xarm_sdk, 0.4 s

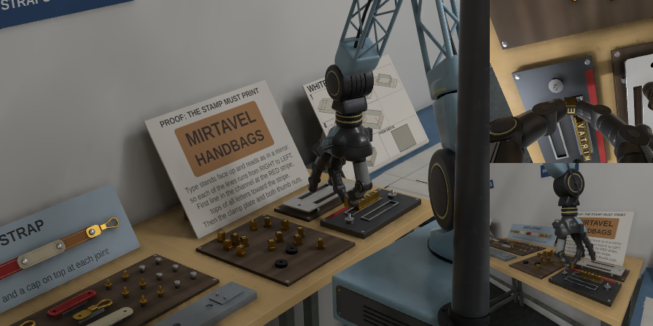R 553 -242 63, 4 -1 -100, 98 -18 4, 6, tips 0 -17 175, 30 95 176, 0 13 177, -30 97 176. Base. Camera -606 1072 809, 71 -61 -35, -67 -74 -6
arm.set_servo_cartesian([553.1, -242.4, 62.6, 177.5, 0.0, 79.9])
arm.set_gripper_position(36)
arm.move_thumb(0.0, -16.5, 174.9)
arm.move_index(30.3, 95.3, 176.0)
arm.move_middle(0.0, 13.2, 177.5)
arm.move_ring(-30.3, 97.5, 175.6)
base.move(0.0, 0.0, 0.0)

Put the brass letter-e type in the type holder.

arm.set_servo_cartesian([562.0, -273.5, 62.1, 176.9, -0.1, 94.2])
arm.set_gripper_position(0)
arm.move_thumb(0.0, -6.4, 171.1)
arm.move_index(30.3, 95.3, 175.9)
arm.move_middle(0.0, -2.3, 170.3)
arm.move_ring(-30.3, 97.6, 175.5)
base.move(-0.1, 0.0, 0.0)
